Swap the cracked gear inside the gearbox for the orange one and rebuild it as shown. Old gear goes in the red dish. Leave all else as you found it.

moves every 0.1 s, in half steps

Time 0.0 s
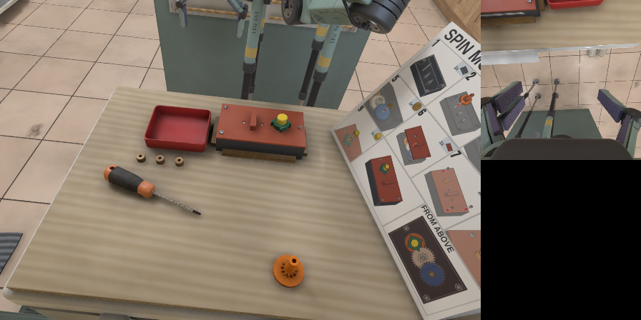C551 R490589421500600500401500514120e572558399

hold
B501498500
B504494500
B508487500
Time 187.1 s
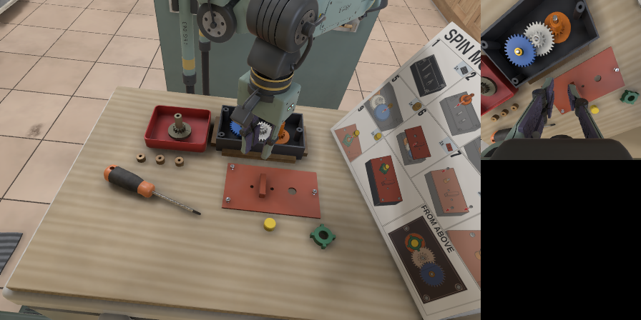C551 R517605342500600501585501447025e568559415

R515522444498432498500e484502470
R512524456498444498500e494524469
R506522473498462500500e501526478
R502518486498476500500e501514490
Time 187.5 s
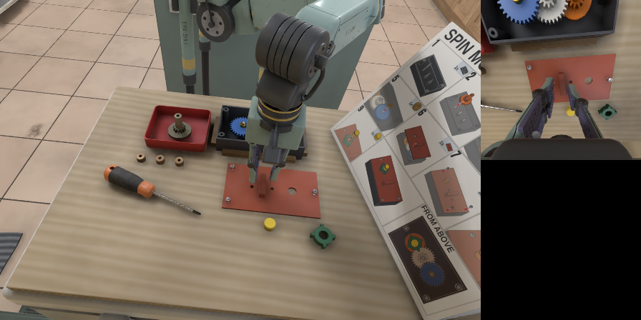C551 R519610333500600500599500486025e566562409

R501510496500488500500
R500504500500496500500
R500500500
hold
hold
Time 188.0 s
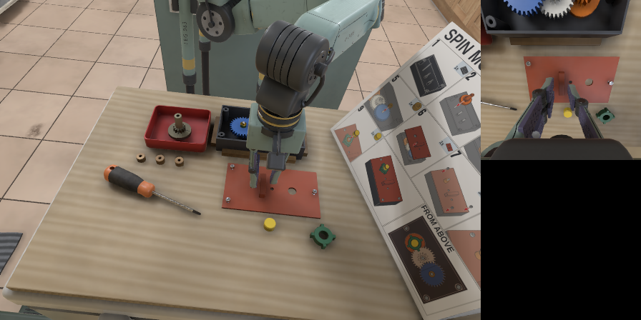C551 R519611332500600500600500491025e566562409

hold
hold
R500514500
R502530500
R502534500
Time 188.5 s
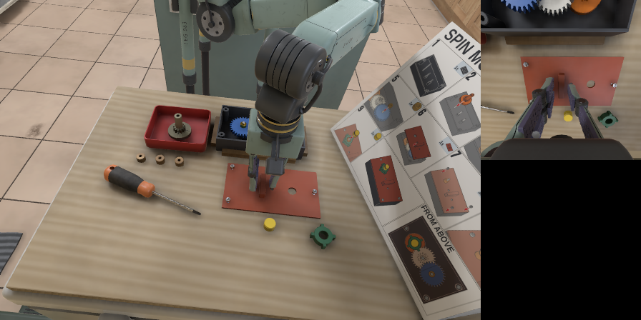C551 R520615332500600500600500491025e567564409

R500528502
R500518502
hold
R500500500
R500498500500500500475
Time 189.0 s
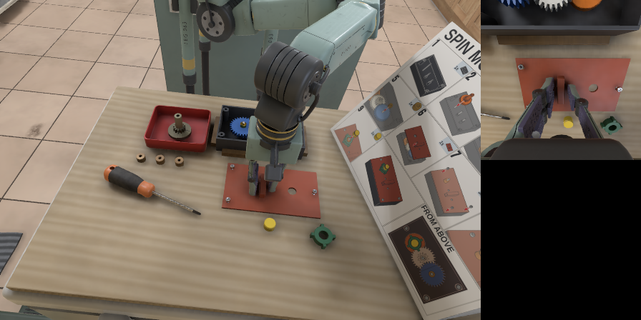C551 R520618332500600500600500491025e567565409

hold
R500500500
hold
hold
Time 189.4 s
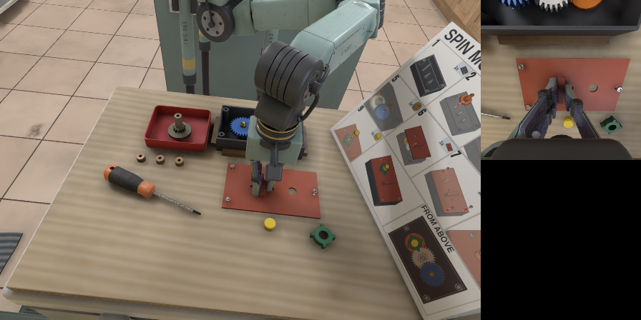C551 R520618332500600500600500491012e567565409

hold
hold
hold
hold
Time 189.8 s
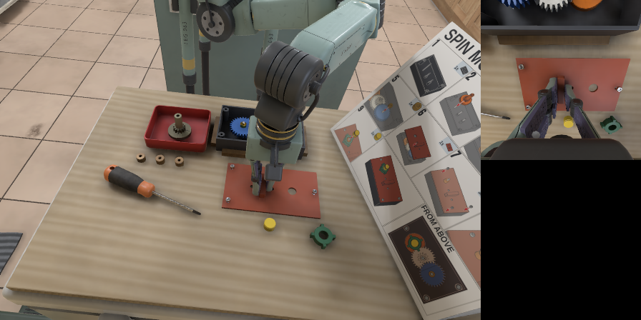C551 R520618332500600500600500491012e567565409

hold
R498474502
R499446508
R496422531
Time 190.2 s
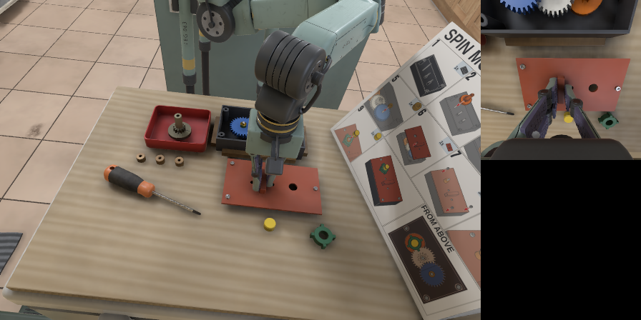C551 R519613333500600500600500491011e567563409

R493416555
R490426578e513468555
R487438595e523496551
R488458603e529510553
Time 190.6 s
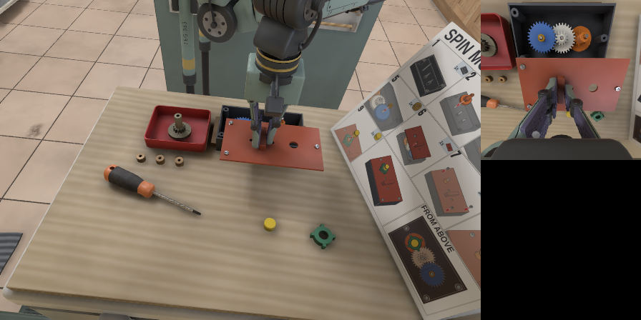C551 R517597348500600499600500491011e569557420

R489476600502500500500
R491500586
R492522564
R495532537
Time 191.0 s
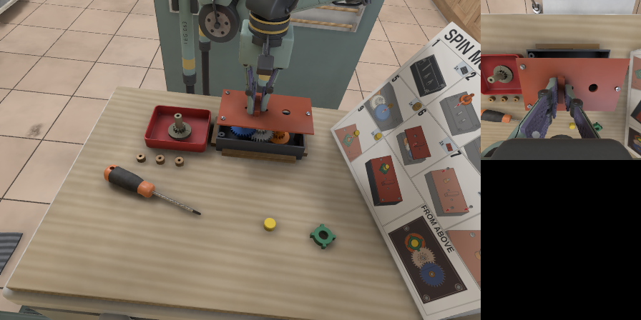C551 R515596366500600499600499491011e574559431

R498526514
R499516504
hold
hold
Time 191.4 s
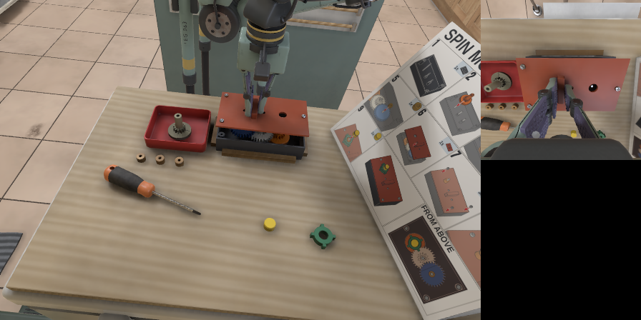C551 R515600368500600500600500491011e575560432

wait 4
R500502500
R500506500
R500510500
R500512500
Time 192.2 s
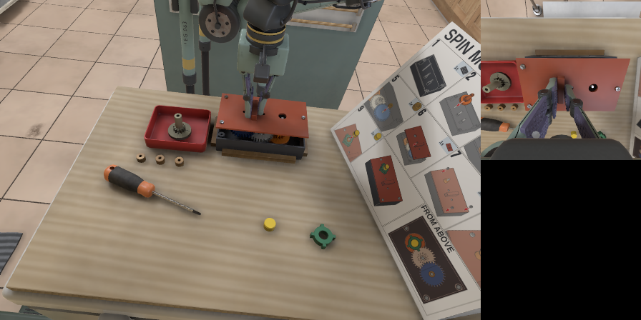C551 R515601368500600500600500491011e576561432

R500512500
R500512500
R500510500
R500510500
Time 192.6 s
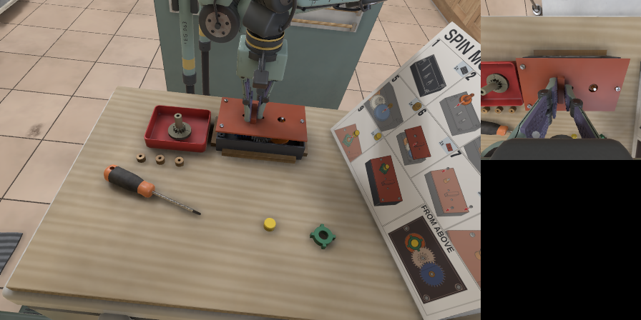C551 R515604368500600500600500491011e576562432

R500510500
R500510500
R500510500
R500512500
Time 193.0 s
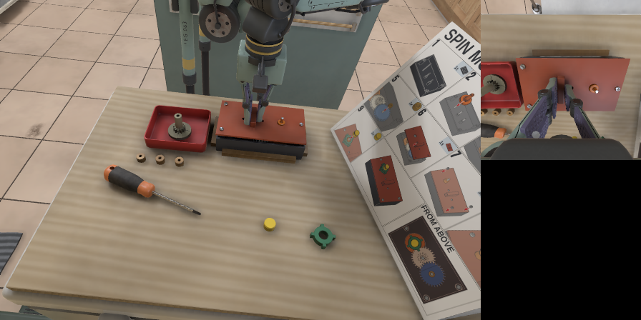C551 R515606368500600500600500491011e577563432

R500512500
R500510500
R500506500
hold
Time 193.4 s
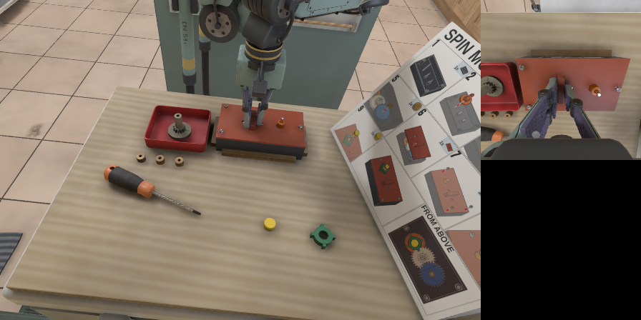C551 R515608368500600500600500491011e577564432

hold
R500502500500500500515
hold
hold
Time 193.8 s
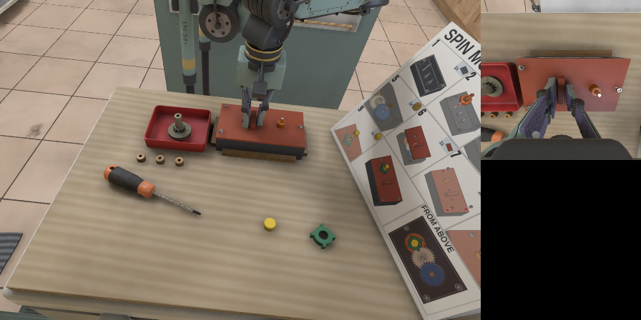C551 R515608368500600500600500491019e577564432

hold
hold
hold
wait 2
R500480500500492500492
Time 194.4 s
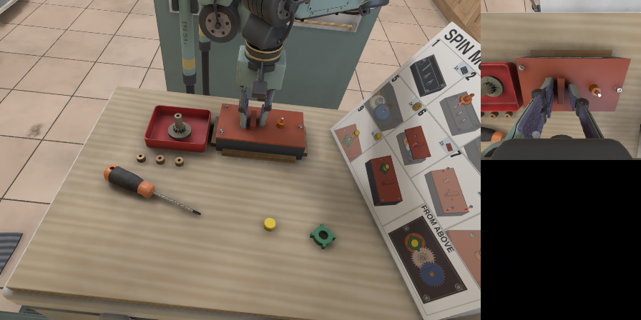C551 R515608368500600500600500492027e577564432

R498464498500480500500
R485462494500448500500e485472490
R472470488500416500500e483476476
R461480481500398500500e482490458
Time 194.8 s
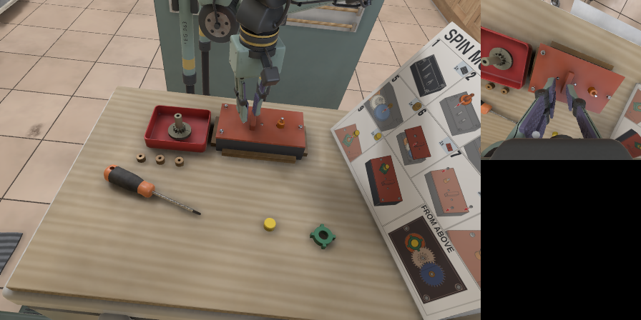C551 R511600366500600500593500536019e574559430

R457490478500392500500e481494452
R455500478500388500500e479498450
R455506478500388500500e476488459
R457512480500394500500e477490463
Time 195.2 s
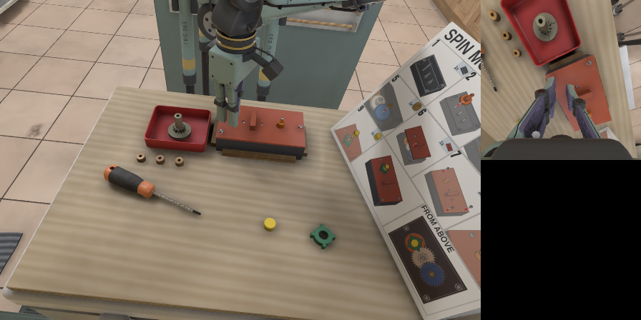C551 R502601362500600500539500592019e570557420

R463518483500402500500e481496466
R474522487498420500500e493508475
R485524494498442500500e496504488
R494526499500468500500
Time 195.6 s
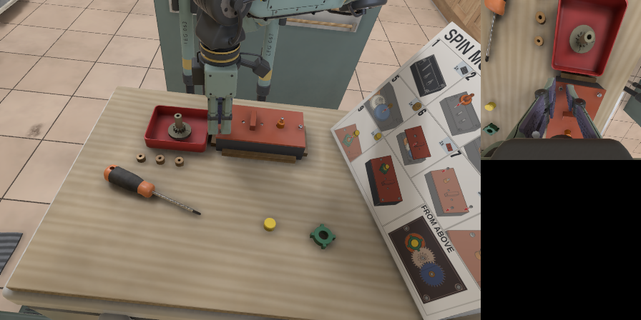C551 R497605359501600500488500599019e567557415

R500522500500488502500
R500514500
hold
hold
hold
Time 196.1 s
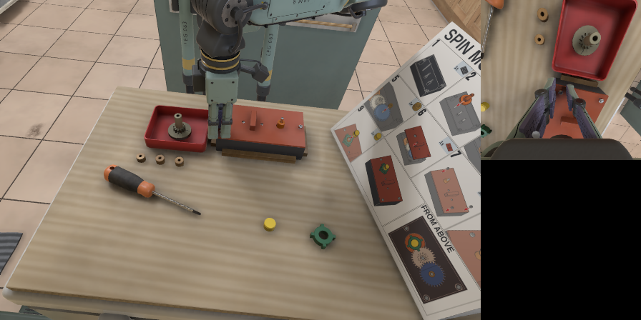C551 R497608359500600500486500599019e567558415

hold
R500500500500500500495
R500502500500500498482
hold
R500502500500500500500
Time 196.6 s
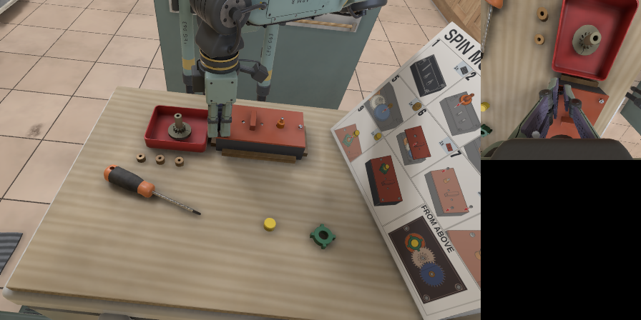C551 R497608359501600500486500599009e567557415

hold
hold
hold
R500500500500508500500
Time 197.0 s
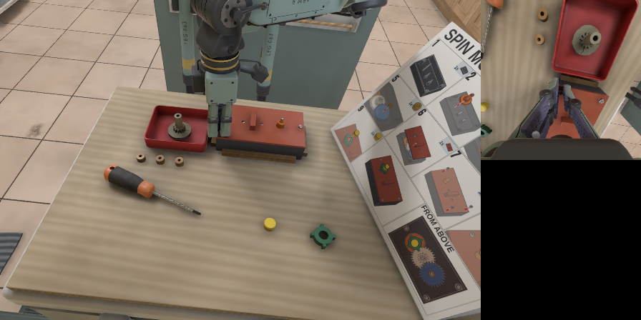C551 R497608359500600500486500599008e567558415

R500500502500550500500
R501500504500596500500
R503500506500618500500e511558474
R503500506500622500500e508542483
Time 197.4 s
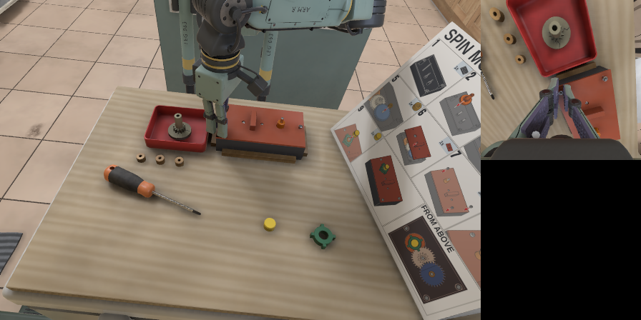C551 R497608360500600500552500585008e569565411

R505500505500622500500e505526491
R504500503500622500500e504506503
R506500501500624500500e503498508
R506500501500622500500e503502504
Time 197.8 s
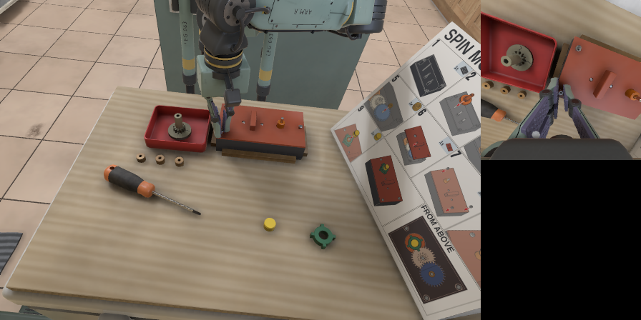C551 R498608361500600500599500514008e570568411

R506500499500624500500e503502504
R506500497500626500500e500500502
R506500497500624500500e500500502
R503500496500622500500e500500500
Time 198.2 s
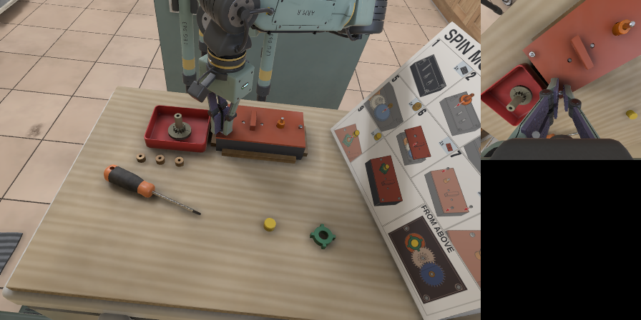C551 R500608361500600500572500430008e571569412

R503500496500620500500e500502498
R501500494500622500500e498496498
R501500494500624500500e496490501
R499500494500624500500e496492499
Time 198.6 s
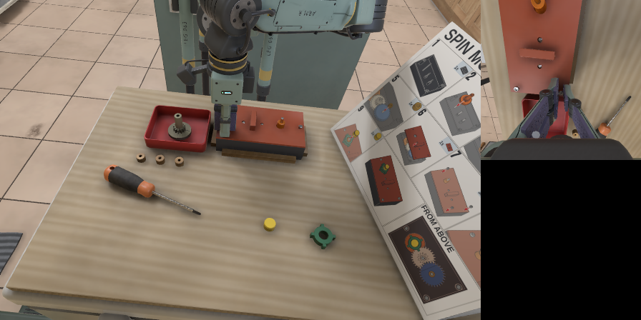C551 R500608359500600500490500401008e570568412

R497500494500622500500e497498496
R495500495500622500500e497496496
R496500497500624500500e497504492
R494500497500620500500e497498496
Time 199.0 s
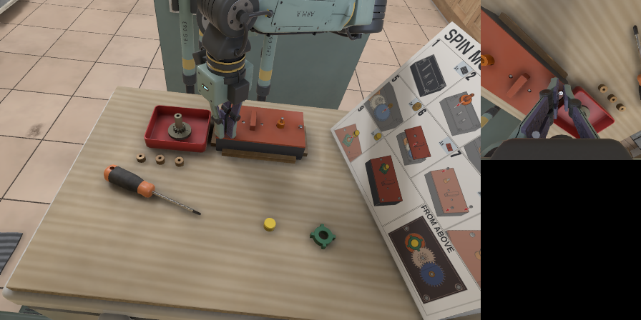C551 R499608358500600500416500446008e570568411

R494500497500622500500e497504492
R494500499500622500500e497502494
R494500501500624500500e499512490
R494500501500616500510e497500496
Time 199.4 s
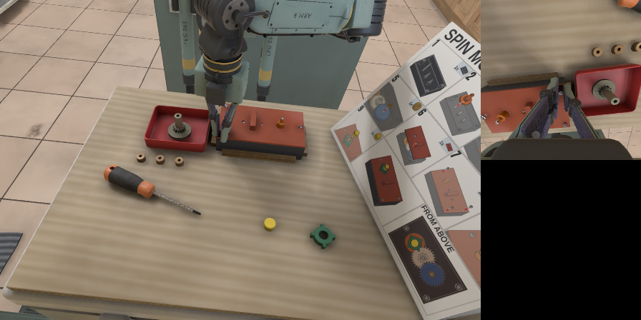C551 R498608358500600500405501532008e569569409

R496500501500574500506
R498500500500526500500
R500500500
R502500500500492500500
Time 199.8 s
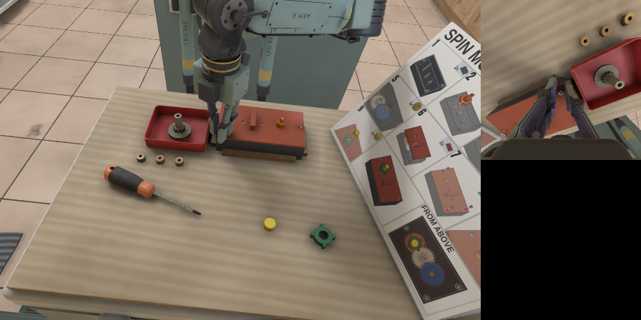C551 R498608358500600500414501551014e569569409

R504500499500450500500e498472516
R504500499500404500500
R506498499500382500500
R506498501500378502500e499472520
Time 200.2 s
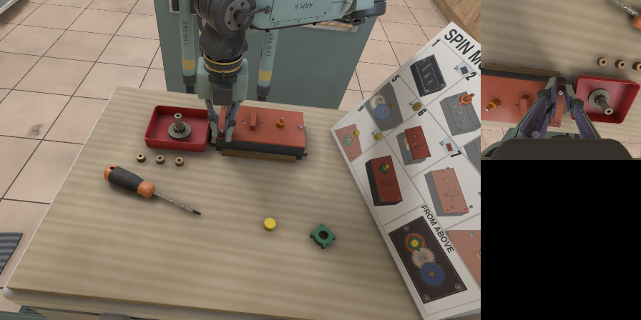C551 R499608358501600500401501485014e568561413

R506500501500378502500e504492512
R506500503500378500500e503496510
R505500505500376500500e503500508
R503500506500376500500e502490512
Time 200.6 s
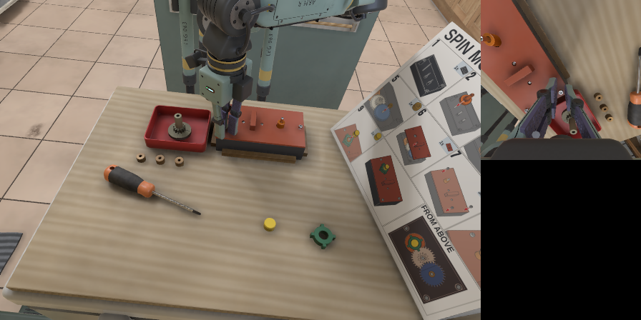C551 R499608359500600500441500420014e569560416

R503500506500378500500e501494508
R503500506500376500500e503502504
R501500506500378500500e503500504
R499500506500376500500e500498502
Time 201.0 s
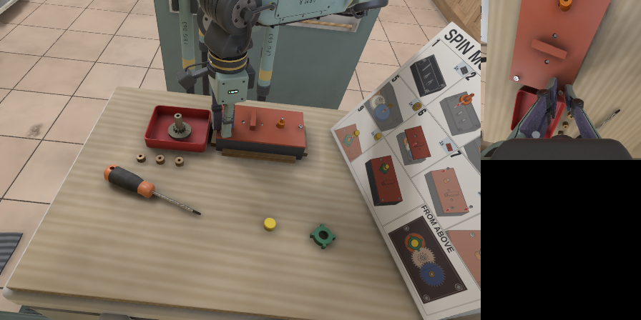C551 R500608360500600500536500407014e569559417

R497500506500380500500e498496502
R495500505500376500500e500500500
R494500503500376500500e497500496
R494500503500378500500e499506494
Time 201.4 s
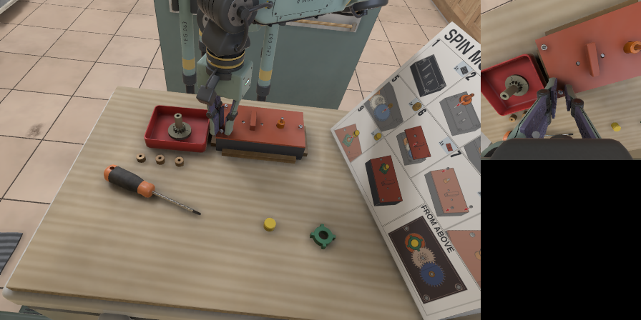C551 R499608361500600500596500471014e569558417

R494500501500380500500e499502496
R494500499500378500500e496494497
R494500499500376500500e497498494
R494500497500376500500e497502492
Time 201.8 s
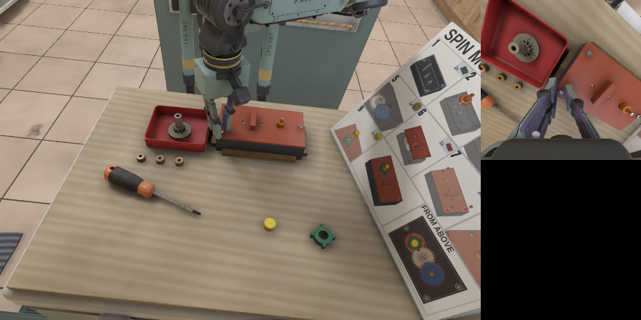C551 R498608361500600500583500556014e568558416

R495500495500376500500e499508490
R495500495500378500500e497504492
R497500494500378500500e499506492
R499500494500386500500e496490501
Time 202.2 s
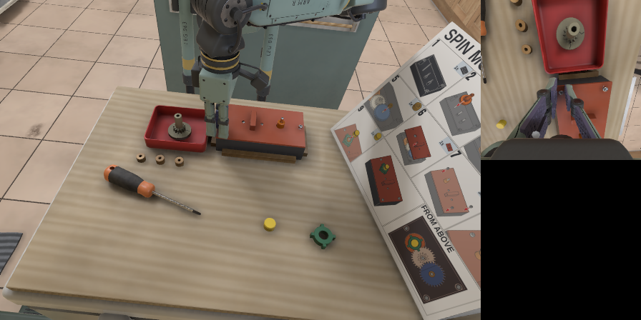C551 R497608360500600500509500600014e568559414

R499500496500428500500
R500500500500470500500
hold
hold
R500500500500500500486
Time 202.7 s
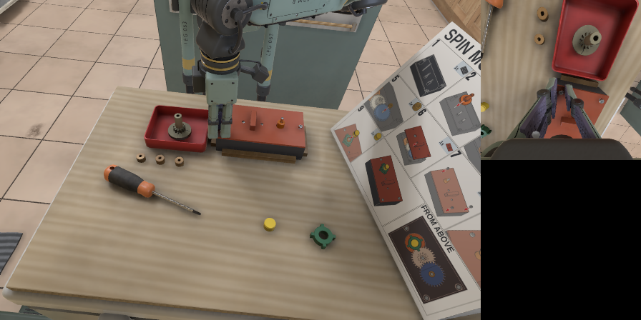C551 R497608359500600500486500599014e567557415

hold
hold
hold
hold
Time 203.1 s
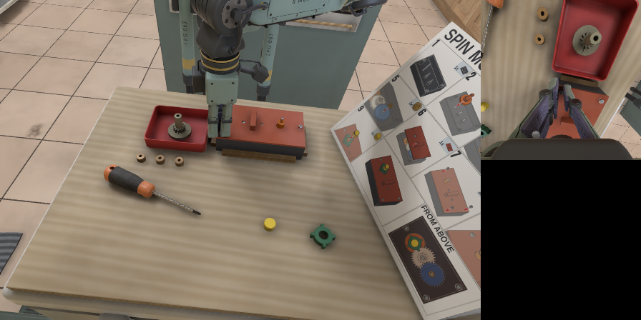C551 R497608359500600500486500599008e567557415

hold
R500500500500510500500
R500500502500550500500
R501500504500596500500
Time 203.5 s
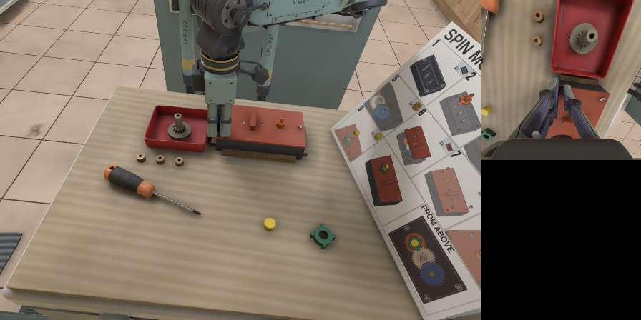C551 R497608360500600500500500600008e568559414

R503500506500620500500e513562474
R503500506500620500500e509552479
R505500505500620500500e505526491
R504500503500622500500e503498506
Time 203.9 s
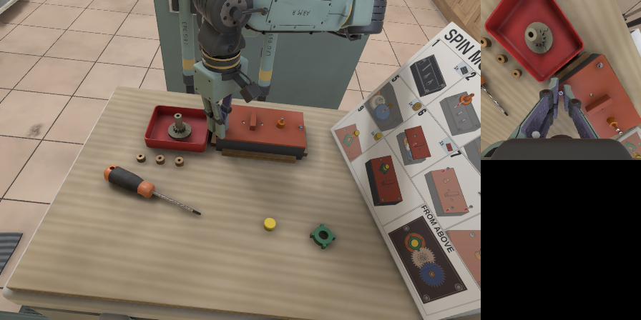C551 R497608361500600500577500564008e570568411

R506500503500624500500e503502504
R506500501500622500500e503504504
R506500499500622500500e502504502
R506500499500622500500e502504502
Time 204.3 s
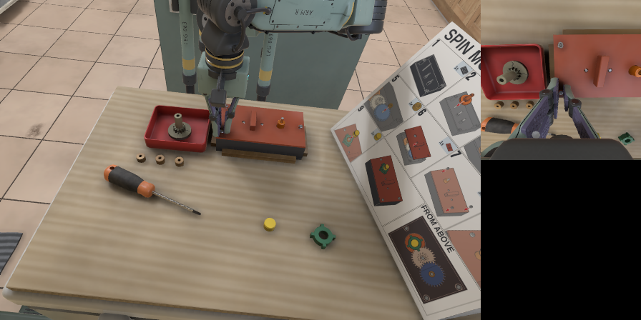C551 R499608361500600500598500480008e570569412

R506500497500624500500e500498502
R503498496500622500500e500502500
R503498496500622500500e500502498
R501498494500622500500e498494500
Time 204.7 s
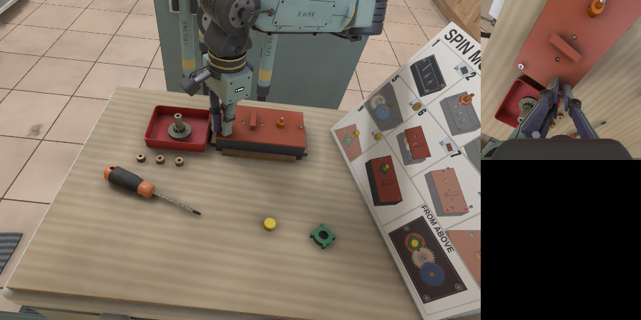C551 R500608360500600500544500410008e571569412

R501500494500622500500e496490501
R499498494500624500500e498496498
R497498494500622500500e496492499
R497498494500622500500e497498496
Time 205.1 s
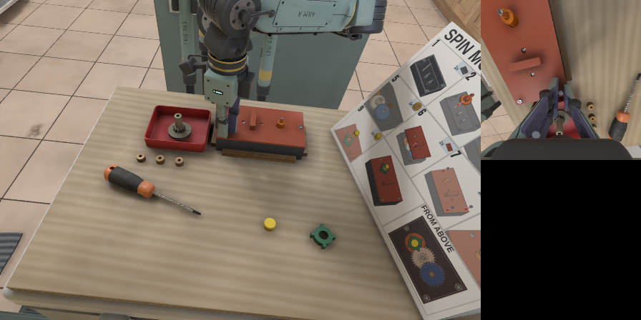C551 R500608359500600500458500409008e570568411

R495498495500624500500e497500494
R495498495500624500500e497498494
R496498497500620500500e497504492
R494498499500622500500e497498496
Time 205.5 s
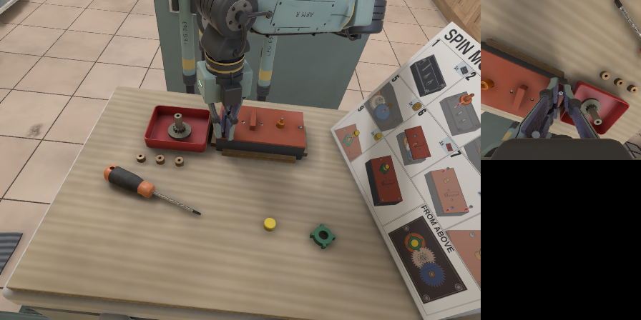C551 R499608358500600500406500466008e569568410

R494500501500624500500e499508492
R494498503500616500510
R496498503500572500506
R498500500500526500500
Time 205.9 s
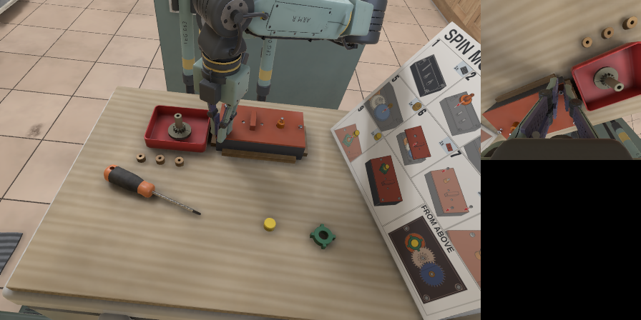C551 R498608358500600500413500550012e569572407

R500500500
R502500500500492500500
R504500499500450500500
R504500499500404500500e500456526
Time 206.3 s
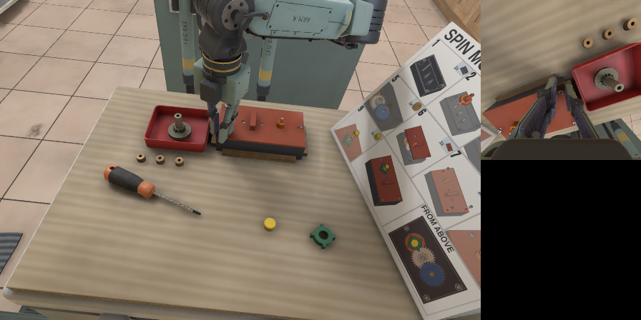C551 R498608358500600500408500538014e569571408

R506500499500382500500
R506500501500378500500
R506500501500378502500e498460527
R504500503498380500500e501476520
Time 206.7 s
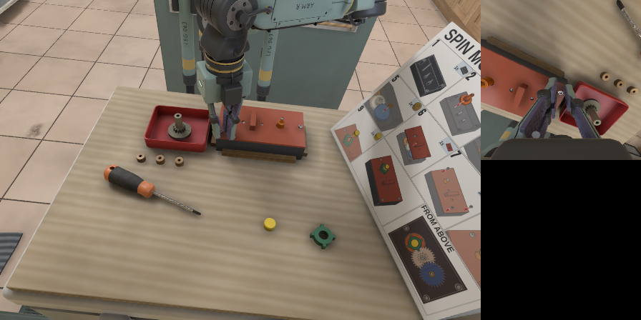C551 R499608358501600500407501463014e568560414

R505500505500378500500e504494512
R505500505500378500500e503498508
R503500504500380500500e503498508
R501500506500378500500e503498506
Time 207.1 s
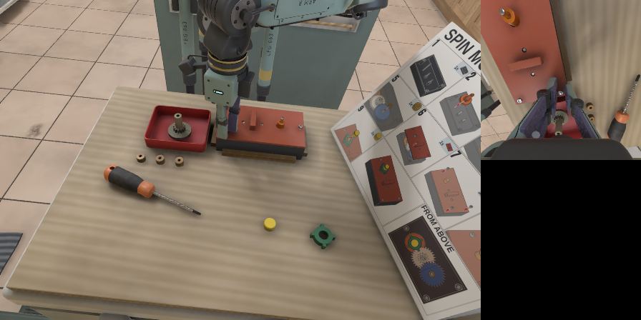C551 R500608359500600500480500402014e569559416

R499500506500376500500e503496508
R499500506500376500500e503498506
R497500506500376500500e502504500
R495500505500376500500e500500500
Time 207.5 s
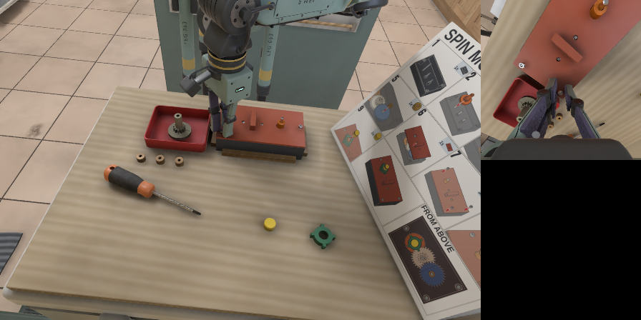C551 R500608360500600500556500417014e569559417

R494500503500378500500e498496500
R494500503500378500500e499502496
R494500501500378500500e499502494
R494500499500378500500e499504494
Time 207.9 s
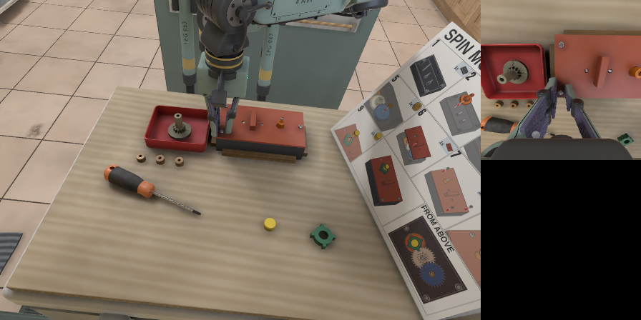C551 R498608361500600500600500503014e569559416

R494500499500376500500e497502494
R494500497500378500500e499506492
R495500495500376500500e497504490
R497500494500380500500e497498496
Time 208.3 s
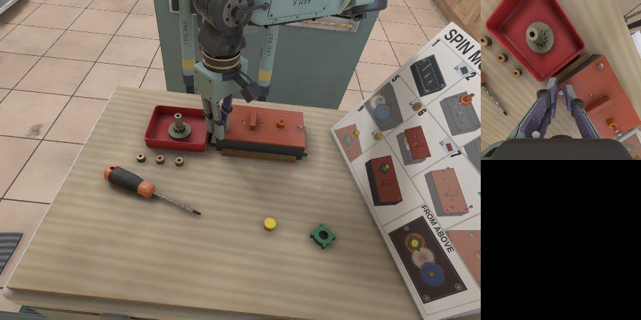C551 R497608360500600500560500580014e568559415

R497500494500376500500e497502494
R499500494500384500500e494490501
R499502496500426500500
hold
